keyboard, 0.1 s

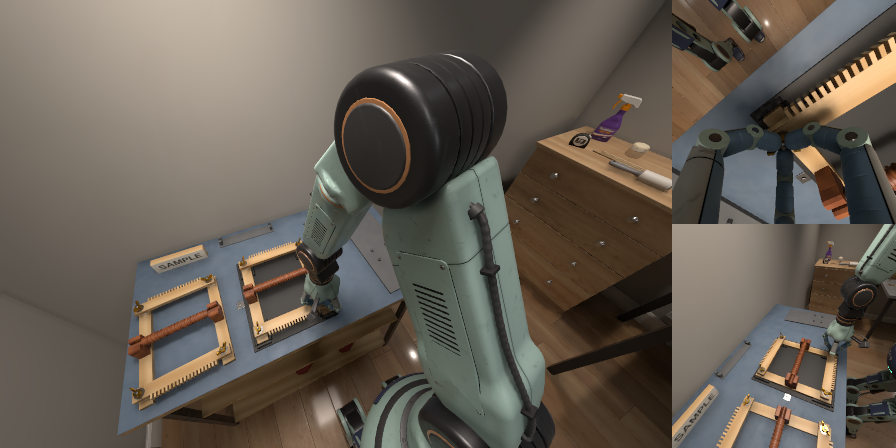R -36 661 295, -1 100 1, -73 -1 68, 8, tips 0 -12 132, 11 3 131, -11 7 133. Base. Camera 710, 0 74 67, 100 0 0

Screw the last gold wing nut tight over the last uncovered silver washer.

> e8 x8
